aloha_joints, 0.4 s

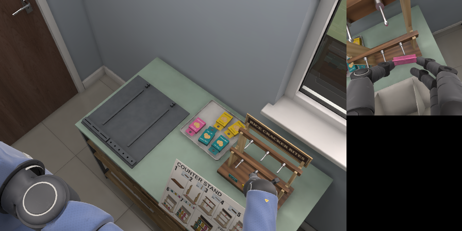R joints 93 93 -117 112 -44 -21 -131, 596 -698 241, 42 -9 -90, -57 -80 -19, 43, tips 0 -34 176, 15 37 179, -15 27 177. Torso joints 905. Base. Camera 19 -694 1620, 43 31 -85, 52 -85 -4
[1.628, 1.629, -2.043, 1.961, -0.772, -0.363, -2.293, 0.29, 0.000, -0.034, 0.176, 0.015, 0.037, 0.179, -0.015, 0.027, 0.177, 0.905, 0.000, 0.000, 0.000]

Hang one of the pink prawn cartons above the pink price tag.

[1.501, 1.544, -2.106, 1.874, -0.573, -0.374, -2.543, 0.19, 0.000, -0.027, 0.175, 0.015, 0.024, 0.176, -0.015, 0.027, 0.177, 0.905, 0.000, 0.000, 0.000]
